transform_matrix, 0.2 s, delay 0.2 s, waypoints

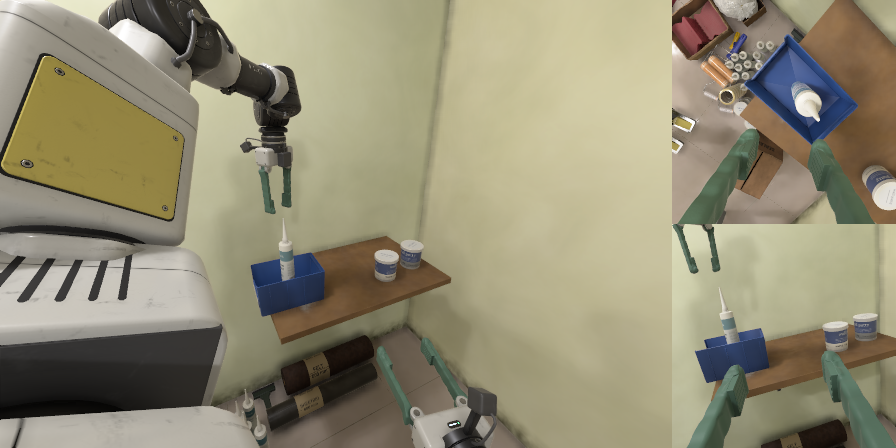R 512 311 188, 34 94 -1, 94 -34 0, 75. L 457 774 358, -1 2 -100, 91 42 0, 50. Camera 208 78 604, 50 78 -39, 84 -54 0
right matrix: 0.001 0.940 0.341 0.512 0.009 -0.341 0.940 0.311 1.000 0.002 -0.009 0.188; gripper: 0.075
left matrix: -0.425 0.905 -0.011 0.457 0.905 0.425 0.016 0.774 0.019 -0.003 -1.000 0.358; gripper: 0.050

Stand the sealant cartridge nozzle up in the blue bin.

done
